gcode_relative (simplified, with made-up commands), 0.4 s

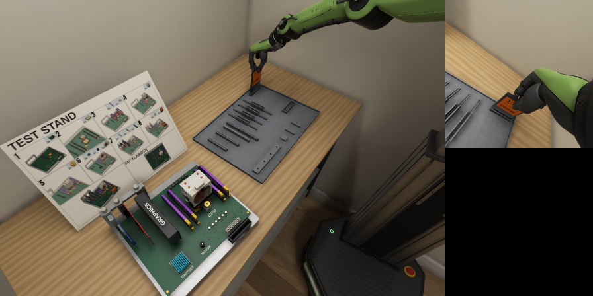R -204 -753 121, 0 0 -100, -12 -99 0, 2, tips 15 39 125, 24 55 125, 7 55 126, -10 41 58. Base. Camera 637 -396 730, -53 -33 -78, -53 85 0

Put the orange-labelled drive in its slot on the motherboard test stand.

G91 G1 X0.6 Y-0.1 Z15.3 A0.0 B0.0 C0.0 S0.0
M100 (ring) 0.0 0.8 -1.5
